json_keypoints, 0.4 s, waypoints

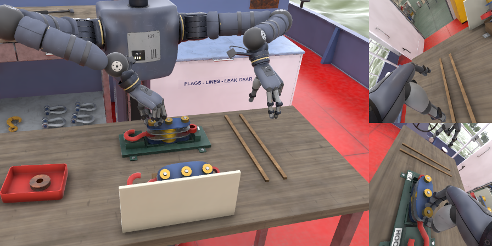R 414 -58 92, 0 0 -100, 48 88 0, 19, tips 15 29 125, 24 64 126, 6 62 125, -10 41 65, -22 39 59. L 511 291 143, 2 0 -100, -99 -13 -2, 96, tips 16 12 123, 24 -106 124, 7 -106 126, -10 -40 66, -21 -39 60. Base. Camera 1387 -341 734, -78 32 -54, 35 93 4
{"right": {"points": [414.2, -58.2, 212.4, 404.6, -75.3, 92.4, 423.3, -41.0, 92.4], "thumb": [14.8, 28.8, 124.6], "index": [24.0, 63.7, 126.1], "middle": [6.2, 62.1, 125.4], "ring": [-10.3, 40.5, 65.5], "little": [-21.6, 38.8, 59.3]}, "left": {"points": [509.4, 291.2, 262.7, 454.0, 283.3, 141.7, 569.0, 298.9, 143.8], "thumb": [15.6, 12.1, 123.0], "index": [23.9, -105.9, 124.3], "middle": [6.8, -106.0, 125.7], "ring": [-9.7, -39.9, 66.3], "little": [-21.2, -38.8, 59.5]}, "base": [0.0, 0.0, 0.000]}

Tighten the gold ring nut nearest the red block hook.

{"right": {"points": [413.6, -57.6, 211.8, 405.0, -66.3, 92.0, 420.5, -50.4, 91.7], "thumb": [17.0, 51.1, 117.2], "index": [22.1, 50.3, 121.9], "middle": [5.6, 52.9, 120.8], "ring": [-10.2, 40.5, 60.4], "little": [-20.1, 40.1, 54.4]}, "left": {"points": [509.1, 291.2, 262.9, 453.8, 283.2, 141.9, 568.7, 298.8, 144.0], "thumb": [15.5, 12.3, 123.4], "index": [23.8, -106.2, 124.1], "middle": [6.7, -106.2, 125.7], "ring": [-9.7, -40.0, 66.5], "little": [-20.9, -38.9, 59.1]}}
